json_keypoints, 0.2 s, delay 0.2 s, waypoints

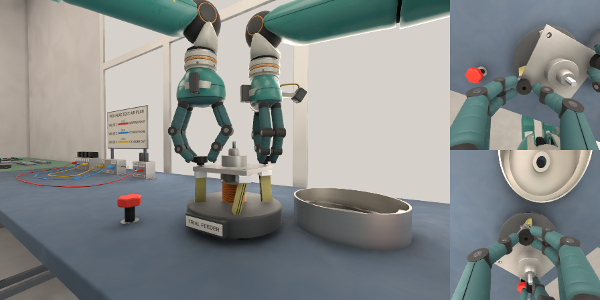R 587 -27 129, 1 -1 -100, -97 -24 0, 17, tips 0 -18 145, 12 16 146, -12 16 146. L 549 90 132, 0 0 -100, -10 -99 0, 24, tips 0 21 146, 12 -20 146, -12 -20 146. Base. Camera 188 9 145, 99 10 -2, 10 -99 0
{"right": {"points": [586.5, -26.6, 249.2, 604.9, -22.9, 129.3, 569.4, -31.8, 129.2], "thumb": [0.0, -17.6, 144.7], "index": [11.5, 15.9, 146.1], "middle": [-11.5, 16.3, 146.1]}, "left": {"points": [548.6, 89.8, 252.0, 546.5, 67.9, 132.1, 550.9, 111.3, 132.0], "thumb": [0.0, 20.6, 145.7], "index": [11.5, -20.2, 146.4], "middle": [-11.5, -20.0, 146.1]}, "base": [0.0, 0.0, 0.000]}

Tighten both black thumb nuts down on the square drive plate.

{"right": {"points": [587.7, -28.4, 249.2, 595.7, -36.3, 129.3, 579.1, -22.5, 129.2], "thumb": [0.0, -10.3, 141.8], "index": [11.5, 10.2, 144.0], "middle": [-11.5, 9.3, 144.1]}, "left": {"points": [549.9, 89.8, 251.9, 566.8, 74.6, 131.9, 533.0, 104.9, 131.9], "thumb": [0.0, 22.2, 145.7], "index": [11.5, -20.7, 146.3], "middle": [-11.5, -20.6, 146.1]}, "base": [-0.8, 0.5, 0.000]}
